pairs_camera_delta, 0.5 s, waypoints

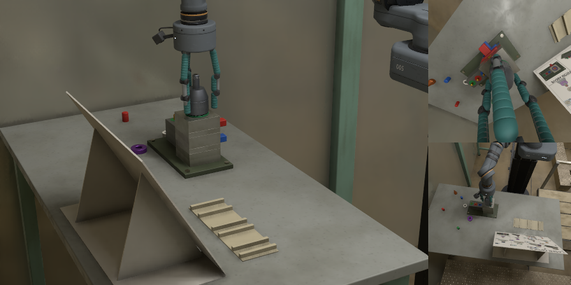R -42 -96 1733, 2 93 37, 47 32 -82, 68. Camera 719, -2 -93 -38

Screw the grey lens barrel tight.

position x=+0 y=+0 z=-1 rotation rx=-1.5 ry=-58.2 rz=-23.7
